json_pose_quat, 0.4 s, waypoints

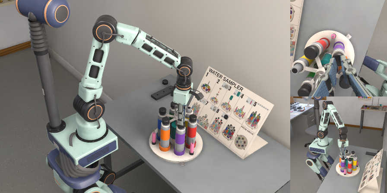R 355 -244 218, 1 0 -100, -88 -48 -1, 14. Base. Camera -561 -1100 1264, 51 62 -59, 77 -64 0
{"arm": {"position": [0.355, -0.244, 0.218], "rotation": [0.004, -0.860, 0.511, -0.005], "gripper": 0.014}, "base": [0.000, 0.000, 0.000]}

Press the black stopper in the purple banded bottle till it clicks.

{"arm": {"position": [0.356, -0.244, 0.211], "rotation": [0.004, -0.861, 0.509, -0.002]}}
